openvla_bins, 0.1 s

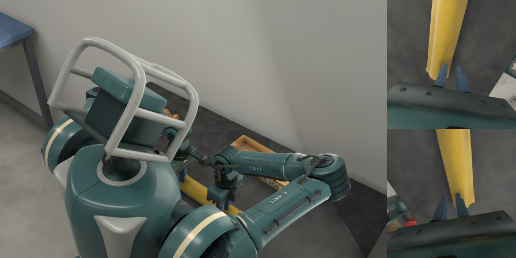R 89 241 1279, -2 77 64, 65 -48 59, 20. L -46 168 1369, -2 77 64, -66 47 -58, 20. Base. Camera 1050, 1 -77 -64

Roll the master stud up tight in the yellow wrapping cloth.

130 126 130 128 128 128 46 130 128 130 128 128 128 47 128 128 128
